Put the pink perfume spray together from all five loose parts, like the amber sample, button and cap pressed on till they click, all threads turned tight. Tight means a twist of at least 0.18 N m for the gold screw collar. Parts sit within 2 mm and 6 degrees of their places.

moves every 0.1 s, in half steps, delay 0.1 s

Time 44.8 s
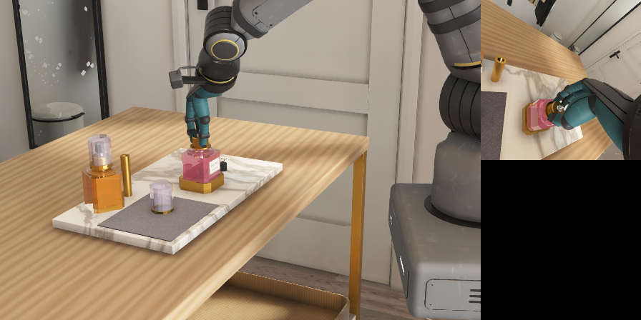C519 R481592544500600498476502597019t514523604i521555606m505555605e553509489

R498498499502644497500t501519494i497487496
R498500499502644497500
R499500497499632497500
R499500497499610497500t502518494i498488496
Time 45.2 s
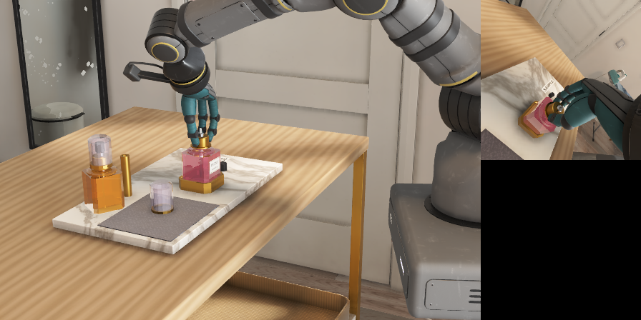C519 R481592544499600500552501586019t513523604i520554606m505555605e537523485

R501500498499578497500t501509498i499495499m500496499
R500500500498548499500t501500500i500501500m500501500
R500500500498510499500t500499500i500501500
R500500500500472500500t500499500i500502500m500502500
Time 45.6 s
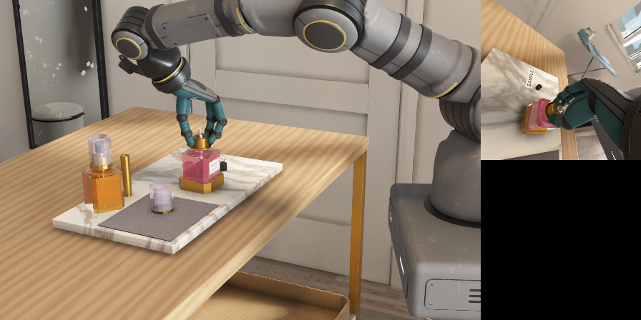C519 R481592544500600500588500548022t512521605i520556606m505556605e527534492

R500500500500430500500t500499500i500502500m500502500
R500498500500394500500t500497500i500503500m500503500
R502498501500370500500t500493500i500508500m500507500
R502498501500356500500t500494500
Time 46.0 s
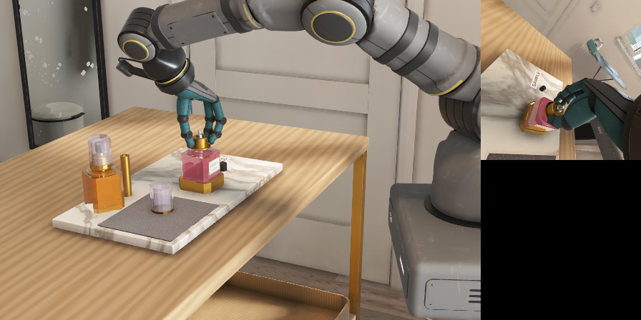C519 R481592544500600500572500570025t512520605i520558606m505558605e532528488

R503500499500350500500i500504500
R501500498500348500500
R501502498500348500500m501500500
R499502497500348500500
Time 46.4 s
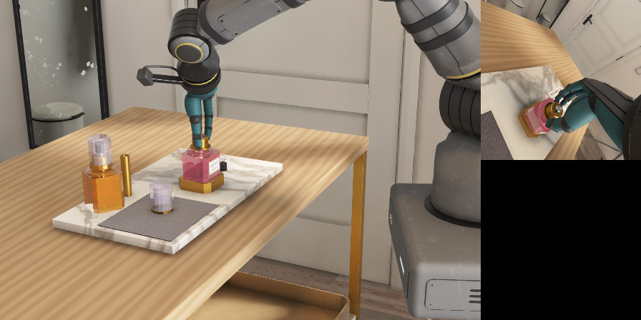C519 R481592544500600499491501600037t512514605i520564606m505564605e551511487

R499502497500362500500
R498500499501382503500
R499496502501402503500
R501496503501414503500
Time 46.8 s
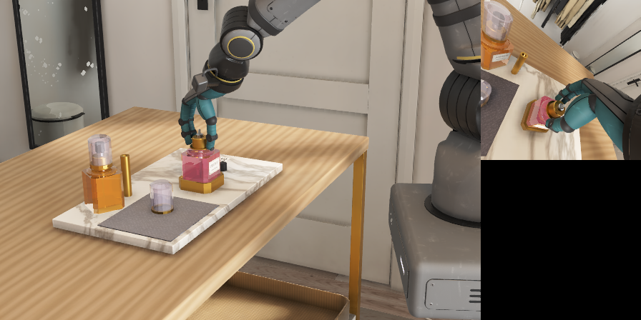C519 R481593543502600499427502568037t512514605i520564606m506564605e562504500

R500494504501418503500
R500496504501418503500
R498494503500418504500
R496496502498412503500
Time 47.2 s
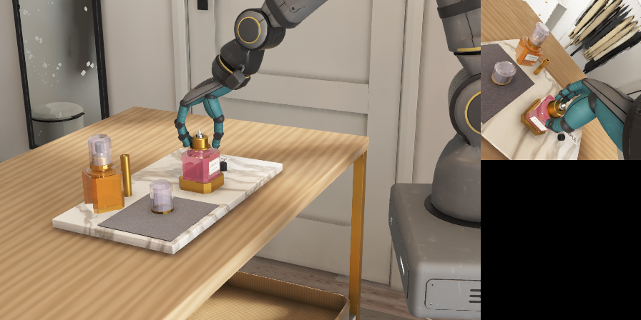C519 R481593543502600500405502530037t512514605i520564606m506564605e565504509

R494496501498394503500
R494496501498374503500
R496496502498358503500
R499498502496352502500
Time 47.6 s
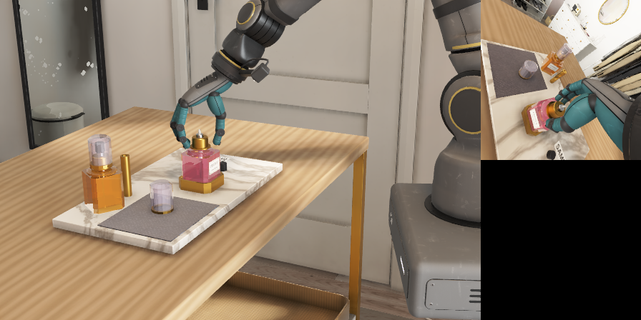C519 R481593543501600501402502483037t512514605i520564606m506564605e563506516

R499500502497350501500
R501500503497350501500
R502502504498350499500
R503502502498358499500
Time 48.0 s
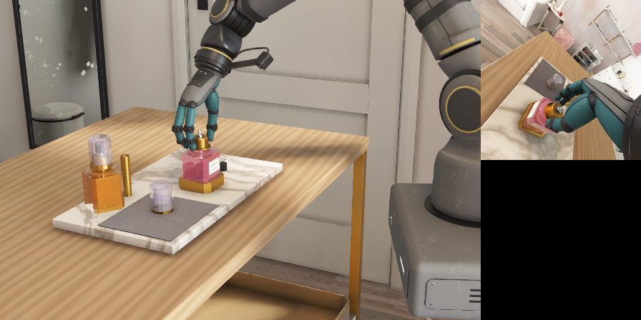C519 R480592543499600501453500412037t512514605i520564606m506564605e551519531

R503502502499378497500
R502502501499406497500
R502500501499442497500
R500500500
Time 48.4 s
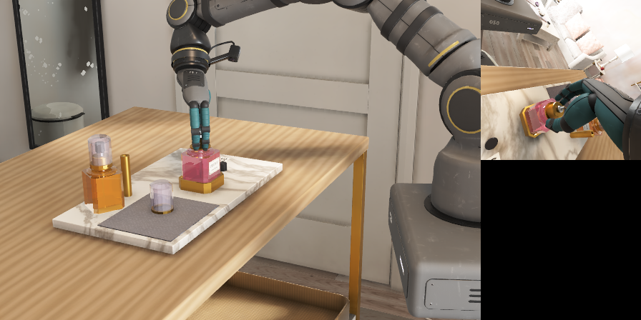C519 R481592544500600500516500401037t512514605i520564606m506564605e541531534

R500500500500490500500
hold
hold
R500500500500502500500t500502500i500497500m500499500
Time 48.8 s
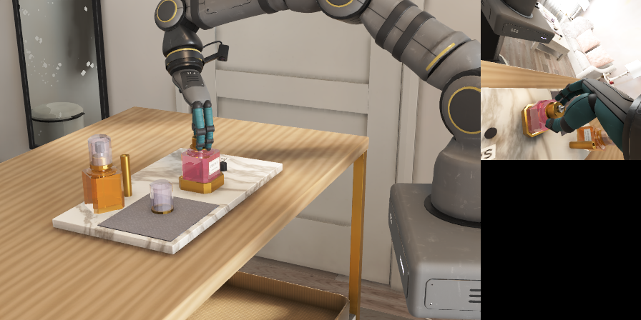C519 R481593544500600500524500403037t512514605i520564606m506564605e540532534

R500500500500504500500t500507500i500491500m500493500
R500500500500506500500t500512500m500488500
R500500500500508500500t500511500i499492499m500492500
R500504500500512500500t500505500i499494500m500494500
R500508500500518500500t501506498i499495499m499496498
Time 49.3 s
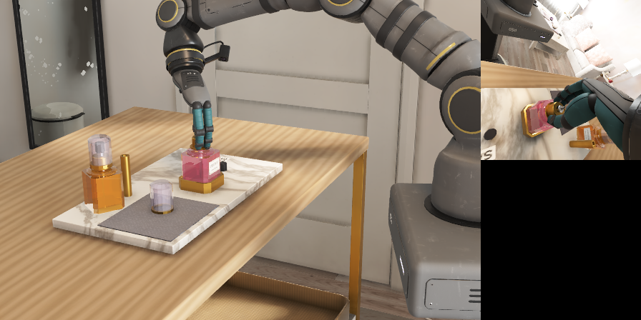C519 R481593543500600500521500402022t512521605i520555606m506557606e541531534

R499510502500530500500t502514495i499493497m499492496
R499512502500544500500t503520493i499492496m499491495
R499512502501568498500i499492497m499490496
R499510502501590498500t502520494
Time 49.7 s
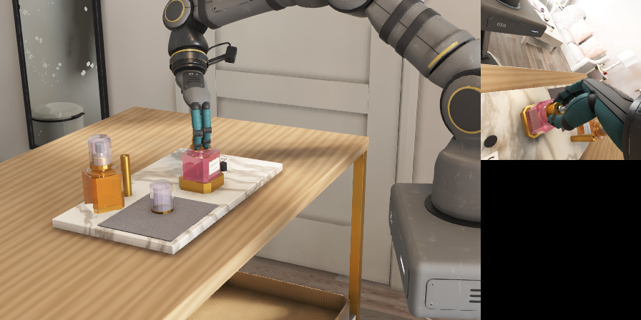C519 R481593543500600499508499400021t512521604i520554605m505557605e543529534

R499510502501614498500i499491498
R499510502500632500500
R501510503500644500500
R501510503500648500500
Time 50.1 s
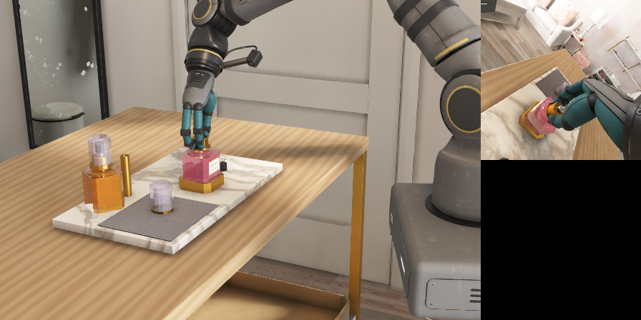C519 R481593543500600500448500415021t512521604i520553605m505556605e555515529

R501512503501648498500
R502512504499646497500
R502512504499638497500
R505512503499626497500
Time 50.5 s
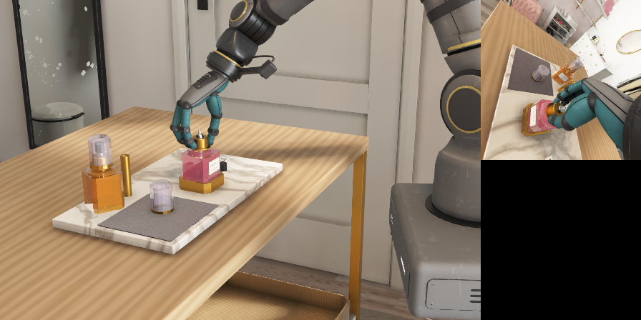C519 R480593543500600500403500477021t511521604i520553605m505557605e563506516

R505512503501608498500
R503512502500592500500
R503514499500582500500
R503514499498578499500
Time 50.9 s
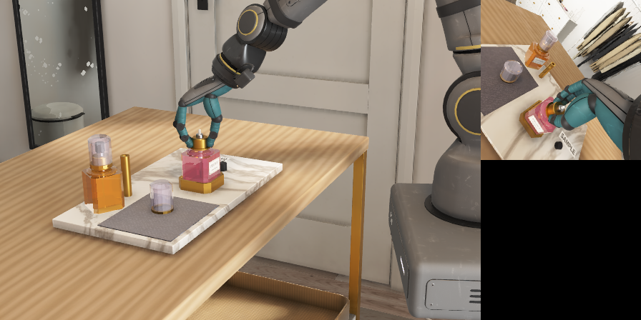C519 R480593544500600500406500535021t512522604i520554605m505558605e564504506

R503512499499580497500
R503514499500586496500e448520409
R502512501500604496500e433536392
R502512501502622497500
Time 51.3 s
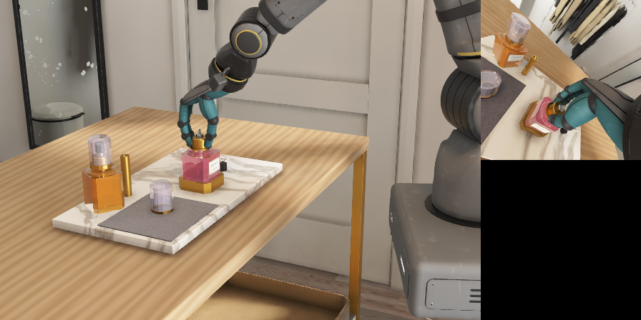C519 R480593544499600499426500567021t512522604i520554605m505558605e561505498

R503510499502638497500
R503510499502646497500
R503510499501648498500
R503510499499648497500
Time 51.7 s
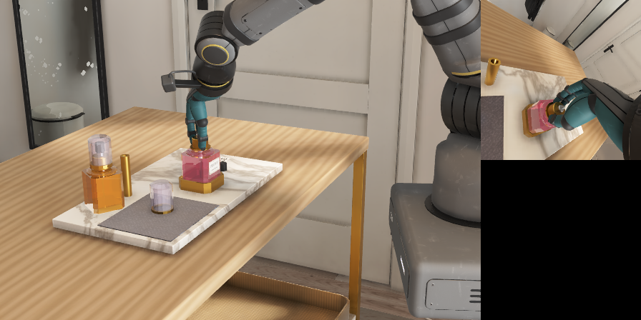C519 R480593544499600500495500600021t511522604i521554605m505558605e544518479

R504510498498648499500
R504512498498644499500t506519494
R505512496497624498500t509519494m499487495
R505512496497598498500t512519495i497491497
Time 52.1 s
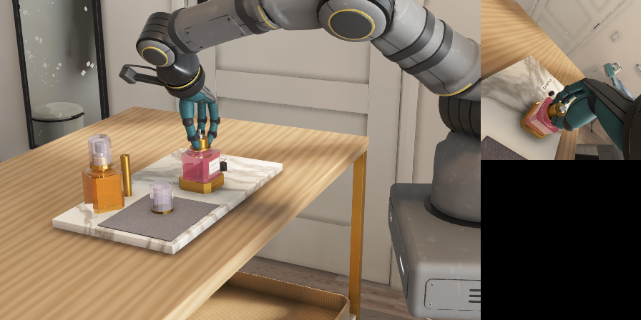C519 R480593544499600501566500575019t505523603i522553605m505558605e530532484

R502512497497562498500
Rt516519495m499488496
hold
Rt510518494m500489496
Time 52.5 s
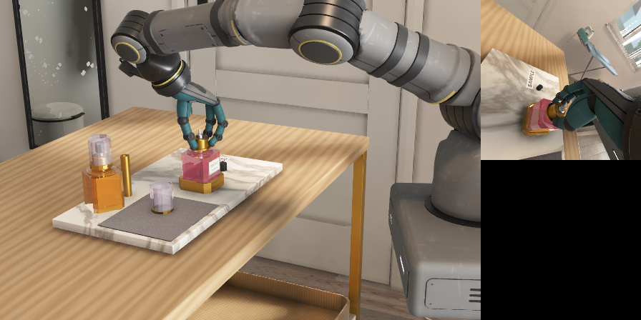C519 R481593544500600502587499550019t504523603i522552605m505557605e526537489

hold
Rt507519494i497492497
R500508496497498501500t507515496i498495498m500491497
R500506496497492501500t507505500i498502500m500498499
R500502496497490501500t506495501i499509501m500505500
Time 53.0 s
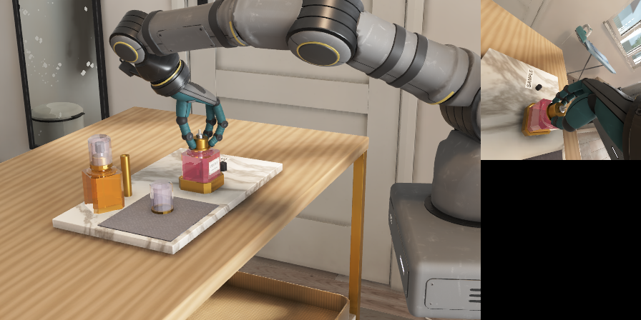C519 R481593544500600501587499549020t507522603i522552605m506558605e526537489

R502496497497490501500t506492501i499511501m500506500
R501484498t505491500i500512500m500507500
R502466501t502499500i498504500m500499500
R508446514500502500500t500503500i498498500
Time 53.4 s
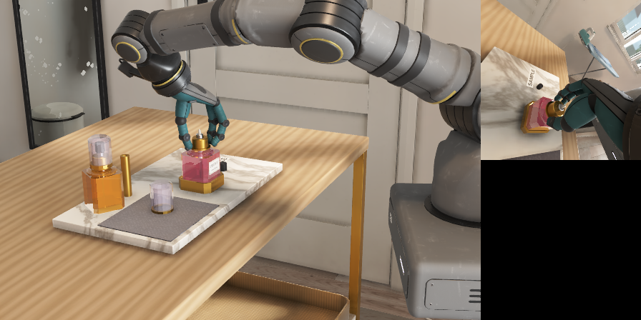C519 R481593543500600500585500553034t513516604i521563606m506563605e527536488

R515432533500506500500i499495500
R527450562500514500500
R539488588500518500500m500499500
R542536595498522499500
